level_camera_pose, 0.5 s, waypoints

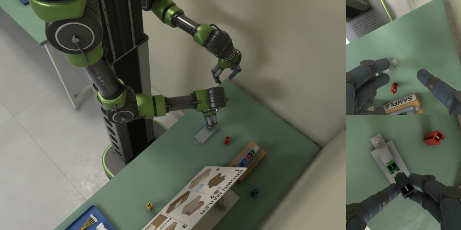R 184 1138 649, 14 98 -15, 37 -19 -91, 10, tips 0 -13 144, 12 15 149, -12 13 147. L 243 1003 789, 0 100 0, 97 0 26, 36, tips 0 27 145, 12 -26 147, -12 -26 147. Base. Camera 2019, 2 86 51, 100 -2 0
R546784412514598485537481409010t500500500i500500500m500500500 L561751447500600500597500526036t500500500i500500500m500500500 B500500500

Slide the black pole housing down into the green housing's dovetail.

R546785413517598485536480409000t500505498i500492498 Lm500499500
